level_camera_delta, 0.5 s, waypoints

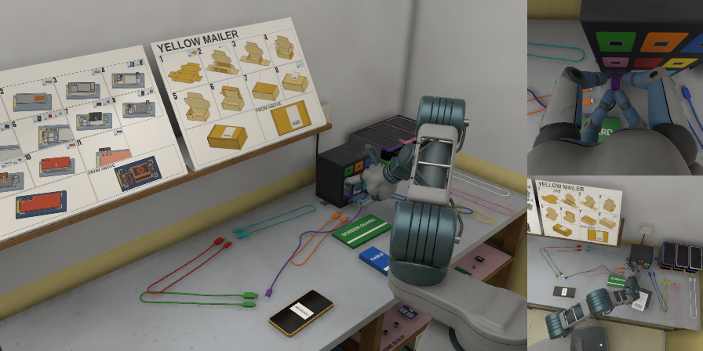R 274 797 1358, -45 72 53, 87 49 7, 21, tips 0 -30 158, 30 0 157, 0 9 153, -10 0 155. Base. Camera 854, -1 47 88, 100 1 0

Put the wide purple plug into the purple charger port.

R497500503500500500485t500501501i500500500m500490494r510500495 B500500500
